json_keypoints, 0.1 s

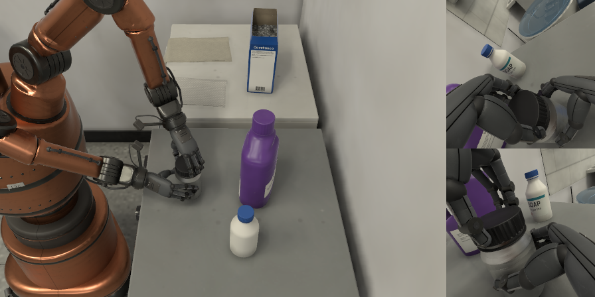R 170 530 61, -54 75 -38, 81 58 0, 69, tips 14 2 105, 16 85 106, 3 82 105, -10 79 102. L 173 529 125, 0 -1 -100, -78 -63 1, 60, tips 13 -5 104, 17 -77 107, 4 -78 105, -11 -76 102. Camera 953 620 1033, -68 1 -73, 1 100 1
{"right": {"points": [234.7, 439.3, 106.2, 133.8, 503.7, 61.0, 206.0, 555.5, 61.1], "thumb": [13.5, 1.7, 105.2], "index": [16.2, 84.7, 105.6], "middle": [3.1, 81.6, 105.0], "ring": [-10.4, 78.9, 102.1]}, "left": {"points": [173.4, 530.3, 245.5, 141.7, 504.0, 125.8, 204.2, 554.4, 125.1], "thumb": [13.4, -5.0, 104.1], "index": [16.7, -77.2, 106.9], "middle": [3.9, -78.4, 104.8], "ring": [-10.6, -76.2, 102.3]}}

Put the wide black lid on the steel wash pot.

{"right": {"points": [234.1, 439.2, 105.8, 139.2, 507.7, 60.5, 198.9, 550.9, 60.6], "thumb": [11.7, 16.2, 105.7], "index": [16.2, 80.0, 106.9], "middle": [3.5, 75.0, 105.0], "ring": [-9.8, 76.9, 102.4]}, "left": {"points": [171.2, 529.8, 243.1, 140.7, 519.1, 123.0, 203.0, 539.1, 123.2], "thumb": [11.6, -27.5, 101.5], "index": [16.1, -73.9, 107.3], "middle": [4.8, -68.7, 105.1], "ring": [-10.4, -72.3, 102.9]}}
